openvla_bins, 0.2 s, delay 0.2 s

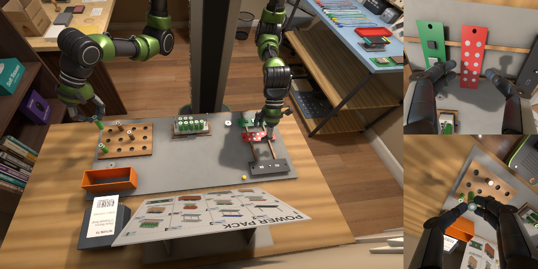R -374 -60 630, -4 55 83, 72 -56 41, 10, tips 0 -14 145, 12 14 146, -12 13 147. L 250 -14 766, -4 53 85, 12 85 -52, 52, tips 0 35 146, 12 -34 147, -12 -34 147. Base. Camera 688, 3 -55 -84

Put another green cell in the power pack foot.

164 120 134 122 127 125 0 128 128 128 128 128 128 128 128 128 128 128 128 128 128 128 105 128 128 128 128 128 128 128 128 128 128 128 128
